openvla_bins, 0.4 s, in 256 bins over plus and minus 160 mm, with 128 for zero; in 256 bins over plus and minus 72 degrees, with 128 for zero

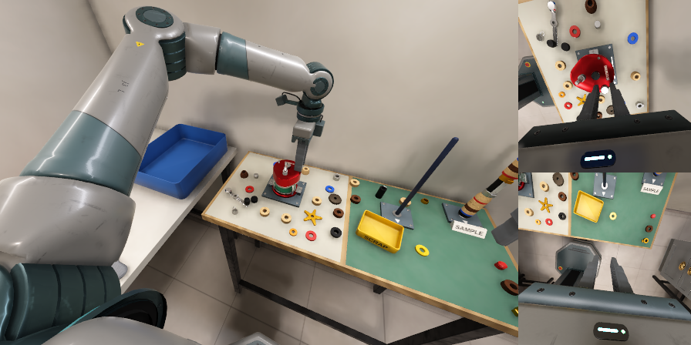R 389 99 293, 0 74 68, 93 25 -27, 29. L 133 -27 646, 0 74 67, 40 -62 68, 26. Base. Camera 1319, 0 -74 -68

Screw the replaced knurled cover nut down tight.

128 128 128 128 128 128 57 128 128 127 128 161 158 0 128 128 128
